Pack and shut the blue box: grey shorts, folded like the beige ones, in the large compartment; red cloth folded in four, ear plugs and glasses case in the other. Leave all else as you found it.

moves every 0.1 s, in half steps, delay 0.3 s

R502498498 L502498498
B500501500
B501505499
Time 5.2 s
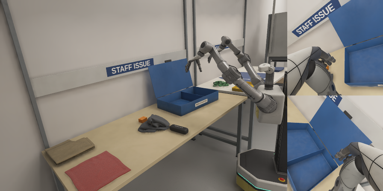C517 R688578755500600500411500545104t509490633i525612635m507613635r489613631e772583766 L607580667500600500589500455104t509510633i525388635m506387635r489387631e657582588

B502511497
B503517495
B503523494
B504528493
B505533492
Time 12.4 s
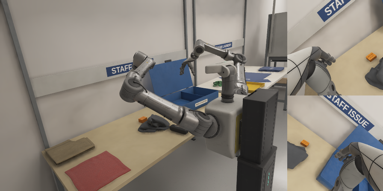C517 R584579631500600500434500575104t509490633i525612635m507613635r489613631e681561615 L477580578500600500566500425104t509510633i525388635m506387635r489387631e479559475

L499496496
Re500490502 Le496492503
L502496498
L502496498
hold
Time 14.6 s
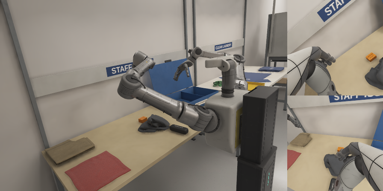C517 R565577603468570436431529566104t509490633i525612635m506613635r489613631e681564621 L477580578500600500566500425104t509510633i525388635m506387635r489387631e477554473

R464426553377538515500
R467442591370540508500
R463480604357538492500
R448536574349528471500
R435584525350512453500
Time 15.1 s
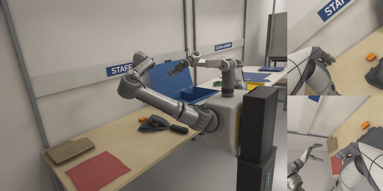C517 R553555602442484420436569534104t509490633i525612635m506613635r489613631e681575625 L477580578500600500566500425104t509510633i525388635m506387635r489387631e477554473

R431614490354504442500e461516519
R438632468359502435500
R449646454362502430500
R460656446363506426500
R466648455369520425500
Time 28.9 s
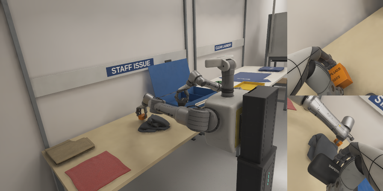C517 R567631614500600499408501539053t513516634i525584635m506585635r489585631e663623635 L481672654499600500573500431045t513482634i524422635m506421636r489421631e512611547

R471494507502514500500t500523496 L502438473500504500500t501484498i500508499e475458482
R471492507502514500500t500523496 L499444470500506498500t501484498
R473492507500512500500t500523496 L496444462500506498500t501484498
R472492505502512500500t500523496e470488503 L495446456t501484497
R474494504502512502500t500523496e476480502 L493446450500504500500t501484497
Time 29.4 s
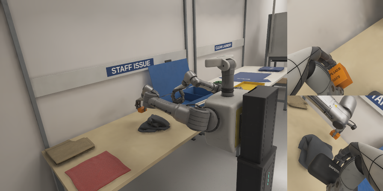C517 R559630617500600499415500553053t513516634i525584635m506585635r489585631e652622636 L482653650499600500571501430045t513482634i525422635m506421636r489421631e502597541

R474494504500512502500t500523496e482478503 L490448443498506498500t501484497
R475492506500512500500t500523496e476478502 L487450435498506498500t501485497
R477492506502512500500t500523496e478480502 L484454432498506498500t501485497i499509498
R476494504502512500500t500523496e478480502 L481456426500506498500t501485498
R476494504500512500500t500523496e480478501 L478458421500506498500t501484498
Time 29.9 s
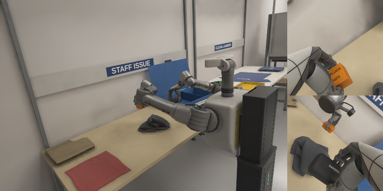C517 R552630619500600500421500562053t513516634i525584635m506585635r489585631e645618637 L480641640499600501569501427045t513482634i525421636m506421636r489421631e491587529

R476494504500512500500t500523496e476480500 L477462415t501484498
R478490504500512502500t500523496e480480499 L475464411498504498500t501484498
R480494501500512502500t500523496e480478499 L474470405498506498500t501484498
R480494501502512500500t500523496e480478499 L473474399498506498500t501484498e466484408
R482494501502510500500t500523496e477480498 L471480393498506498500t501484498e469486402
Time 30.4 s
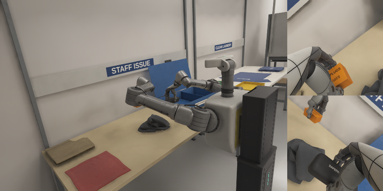C517 R545628622501600499430501571053t513516634i525584635m506585635r489585631e639611637 L475628620499600501565501424045t513482634i525422636m506421636r489421631e479579509

R482490501500510500500t500523496e479478497 L469482390498506498500t501484498e474488397
R486494500500510500500t500523496e484480499 L473490399498504498500t501484498e482496406
R490494502500510502500t500523496e487480498 L478492421498504498500t501484498e489498427
R496496501t500523496e496484499 L485494450t501484498
Rt500523496e498492498 L494496477t501484497
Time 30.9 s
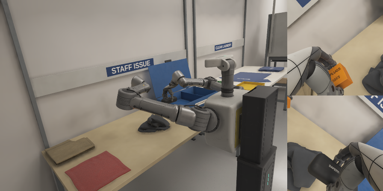C517 R540627623501600499437501578053t513516634i525584635m506585635r489585631e634605637 L468622593499600501561501420045t513482634i525422636m506421636r489421631e470574483

Rt499523496r500496499 Lt501484497
Rt499523496 Lt501484497
Rt499523496 Lt501484498
R502498498t499523496 Lt501484498
Rt499523496r500497500 Lt501484498
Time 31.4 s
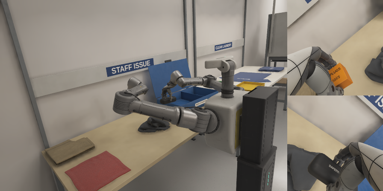C517 R538627623500600500441500581053t513516634i525584635m506585635r489585631e633602636 L464622581500600500559500419045t513482634i525422636m506421636r489421631e469574471

Rt499523496 Lt501484498
Rt499523496 L504500499t501484498
Rt499523496 Lt501484498
Rt499523496 L502498500t501484498
Rt499523496 Lt501484497i500508498
Rt499523496 Lt501484497
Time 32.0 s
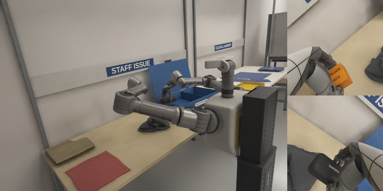C517 R538627623500600500441500581053t513516634i525584635m506585635r489585631e633602636 L464622581500600500559500419045t513482634i525422636m506421636r489421631e469574471

Rt499523496 Lt501484498 B500497500
Rt499523496 Lt501484498i499508499 B500491500
Rt499523496 Lt501484498 B500484500
Rt499523496 Lt501484498 B501478500
Rt499523496 L507496503500500502500t501484497 B501472500
Rt499523496 Lt501484497 B501465500
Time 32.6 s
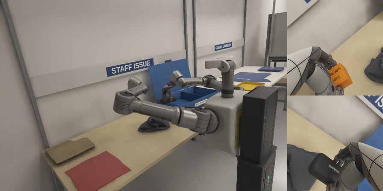C517 R538627623500600500441500581053t513516634i525584635m506585635r489585631e634602637 L465622582500600500559500419045t513482634i526422635m506421636r489421631e470574472

Rt499523496 Lt501484497 B501459500
Rt499523496 Lt501485497 B501454500
Rt499523496 Lt501485498 B501450499
Rt499523496 Lt501485498r499502500 B501445499
Rt499523496 L504498499t501484498 B502440500
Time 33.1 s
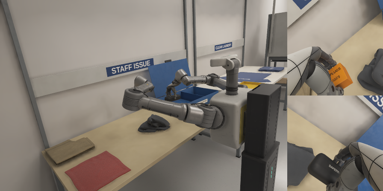C517 R549627633500600500441500581053t513516634i525584635m506585635r489585631e646602648 L475622592500600500559500419045t513482634i525422636m506421636r489421631e482574483

Rt499523496 Lt501484498 B502436500
Rt499523496 Lt501484498r500503499 B502433499
Rt499523496 Lt501484498 B501430499
Rt499523496 Lt501484497 B501428500
Rt499523496 Lt501484497r500502500 B502426500
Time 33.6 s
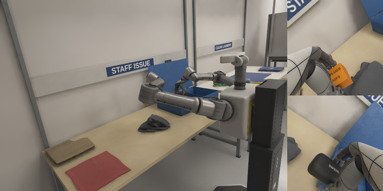C517 R573627655500600500441500581053t513516634i525584635m506585635r489585631e668602669 L499622614500600500559500419045t513482634i525422636m506421636r488421632e504574504

Rt499523496 Lt501484497 B502425499
Rt499523496 Lt501484498 B502425499
Rt499523496 Lt501485498 B502425500
Rt498523496 Lt501485498 B502426500
Rt498523496 Lt501484498 B502427500
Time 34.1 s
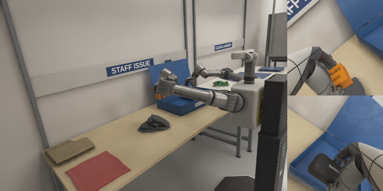C517 R601627682500600500441500581053t513516634i525584635m506585635r489585631e696602695 L528622641500600500559500419045t513482634i525422636m506421636r488421631e532574530

Rt498523496 Lt501484498 B502429499
Rt498523496 Lt501484498 B502432499
Rt498523496 Lt501484497 B501435499
Rt498523496 Lt501484497 B501438500
Rt498523496 Lt501484498 B501442500
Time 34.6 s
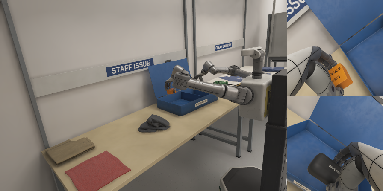C517 R630627709500600500441500581053t513516634i525584635m506585635r489585631e725602721 L557622668500600500559500419045t513482634i525422636m506421636r488421632e560574557

Rt498523496 Lt501485498 B501447500
Rt498523496 Lt501485498 B501452500
Rt498523496 Lt501484498 B501457500
Rt498523496 Lt501484498 B501462499
Rt498523496 Lt501484498 B501468499
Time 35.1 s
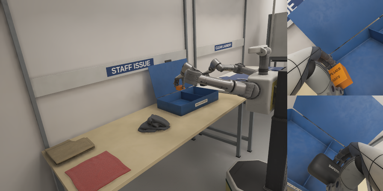C517 R652627729500600499441500581053t513516634i525584635m506585635r489585631e749602743 L579622688500600500559500419045t513482634i525422636m506421636r488421632e584574579

Rt498523496 Lt501484497 B501475500
Rt498523496 Lt501484497 B501482500
Rt498523496 Lt501484498 B500488500
Rt498523496 Lt501485498 B500494500
Rt498523496 Lt501485498
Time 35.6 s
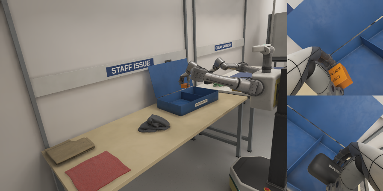C517 R669627744499600499441500581053t513516634i525584635m506585635r489585631e763602756 L595622703500600500559500419045t513482634i525422636m506421636r488421632e598574592

Rt498523496 Lt501484498
Rt498523496i500488499 Lt501484498
Rt498523496 Lt501484498
Rt498523496 Lt501484497
Rt498523496 Lt501484497
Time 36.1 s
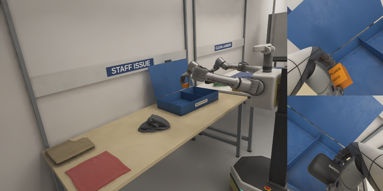C517 R670627746500600500441500581053t513516634i525584635m506585635r489585631e766602758 L597622705500600500559500419045t513482634i525422636m506421636r488421632e600574594

Rt498523496 Lt500484498
Rt498523496 Lt500485498r501503499
Rt498523496 Lt500485498
Rt498523496i499488498 Lt500484497
R500504500t498523496 Lt501484497
R493520505t498523496 Lt501484498r500502500
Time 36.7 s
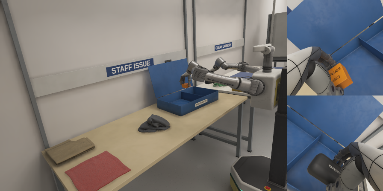C517 R670627745500600500441500581053t513516634i525584636m507585635r489585631e765602758 L597622705500600500559500419045t513482634i525422636m506421636r488421631e600574594

R484542511t498523496 Lt500485498
R477562518t498523496 Lt501485498
R477576518t498523496 Lt501484498
R482580513t498523496 Lt501484498m500505498
R489580508t498523496 Lt501484498
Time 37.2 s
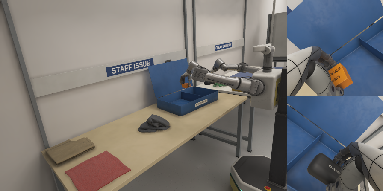C517 R669630746500600500441500581053t513515634i525584636m507585635r489585631e764605758 L597622705500600500559500419045t513482634i525422636m506421636r489421631e600574594

R498582502502500500500t498523496e499544496 Lt501484498r500503499
R501582496t498523496r501496499 Lt501484498
R505578493t498523496 Lt501484498
R505576495500500502500t498523496 Lt501484498r500502500
R505570495t498523496 Lt501484498
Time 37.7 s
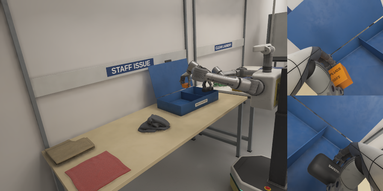C517 R664653750501600500441501581053t513515634i525584636m507585635r489585631e763617757 L597622705500600500559500419045t513482634i525422636m506421635r489421631e600574594

R505560495t498523496r500497500 Lt501484498
R503552495t498523496 Lt501484498
R504542497t498523496m500492498 Lt501484498
R504528499t498523496e499514496 Lt501484498m500505499
R502516500t498523496e498504498 Lt501484498
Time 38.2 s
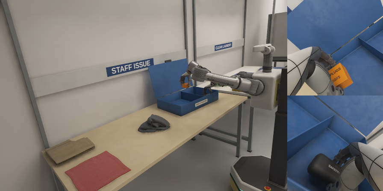C517 R665673749500600500441500581053t513515634i525584636m507585635r490585631e765629756 L597622705500600500559500419045t513483634i525422636m506421635r489421631e600574594

Rt498523496 Lt501484498
Rt498523496i499489499 Lt501484497
Rt498523496 Lt501484497
Rt498523496m500493499 Lt501484497
Rt499514498i499494499m500496499r500498500 Lt501485498
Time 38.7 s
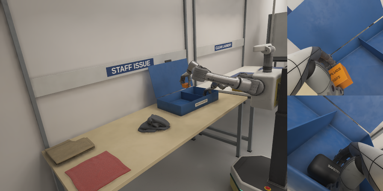C517 R665679749500600501441499581053t513515634i525583636m507584635r490585631e766632755 L597621704500600500559500419045t513482634i525422636m507421635r489421631e600574594

R502506498t500502500i500499500m500499500r500499500 Lt501485498
R502504498t500499500i500501500m500501500r500501500 Lt501485498
R504500497 Lt501484498
R504494497i500501500m500501500r500502500 Lt501484498
Rt500499500i500501500m500501500 Lt501484498
Rt499497500i500504500m500504500r500504500 Lt501484498
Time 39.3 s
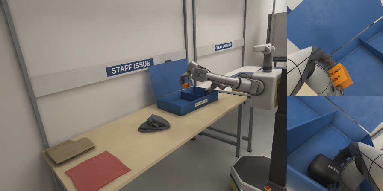C517 R664679749500600500441500581055t512513634i525584636m507585635r490585631e766632755 L597622705500600500559500419045t513482634i525422636m507421635r489421631e600574594

Rt499493500i500509500m500507500r500507500 Lt501484498
Rt499494500m500508500r499508500 Lt501484498
Rt500497500 Lt501484498
R500486500 Lt501484498
R500468500r500501500 Lt501484498
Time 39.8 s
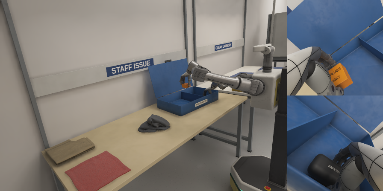C517 R665679749500600500441500581064t512510634i525590636m507589635r490590631e766632755 L597622705500600500559500419045t513482634i525422636m507421635r489421631e600574594

R500446502 Lt501484497
R500428502i500501500r500501500 Lt501484497
R499416504 Lt502484498
R498414502m500501500e491450508 Lt501485498
R498426502e491454506
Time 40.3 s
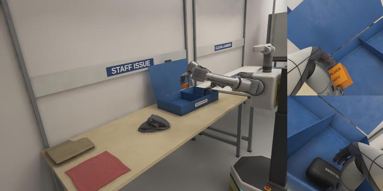C517 R664673749500600500441500581072t511507634i525594636m507595635r489595631e765629756 L597622705500600500559500419045t513482634i525422636m507421635r489421631e600574594

R500444500e492466503 Lt502484498
R502466500
R502486500
hold
hold
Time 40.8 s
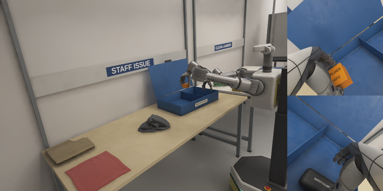C517 R664655750500600500441500581073t511507634i525595636m507595635r489596631e764618757 L597622705500600500559500419045t513483634i525422636m507421635r489421631e600574594

R515488507 L515500514
R531474517 L528502532
R548460530 L544506553
R559450538 L554510566
R564448540 L557516569
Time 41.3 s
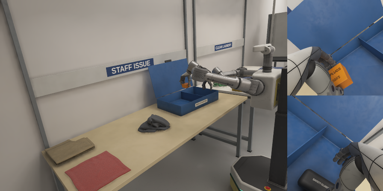C517 R665651751500600500441500581073t511507634i525595636m507596635r489596631e765616758 L597622706500600500559500419045t513482634i525422636m507421635r489421631e600574595

R561452538 L556520567e520508580
R557456535 L555526562e523508577
R555458535 L555526560
R552462534e554470495 L554528556
R550468534 L556530553
